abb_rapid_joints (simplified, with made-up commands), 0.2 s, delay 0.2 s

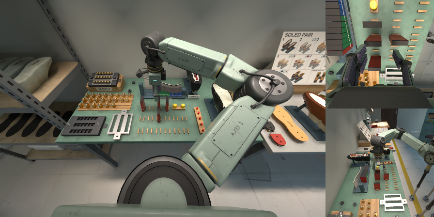R joints 53 106 -77 112 -71 96 -30, 660 43 145, 1 0 -100, -100 -3 -1, 63. Torso joints 618. Base. Head 1 50. Camera 233 2 543, 64 1 -77, 2 -100 0
MoveAbsJ [53.3,105.8,-76.7,112.2,-70.8,95.6,-29.8], v10, fine, tool0;
g_MoveTo 62.7;
Set_torso [617.7];
Set_base [0.0,0.0,0.0];
Set_head [1.2,50.3];

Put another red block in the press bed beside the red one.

MoveAbsJ [59.9,104.2,-75.4,124.1,-70.1,93.6,-24.9], v300, fine, tool0;
Set_base [0.0,-0.1,0.0];
